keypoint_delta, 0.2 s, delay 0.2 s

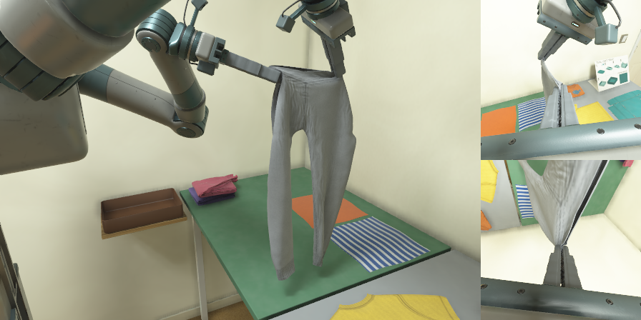R 226 55 781, 39 74 55, -35 -44 83, 3. L 69 60 721, 93 38 2, 8 -14 -99, 3. Base. Camera 1414, -1 33 94, 100 3 0

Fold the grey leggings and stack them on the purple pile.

R501501501498497503502500496 L511477507479541494479542484 B500500500
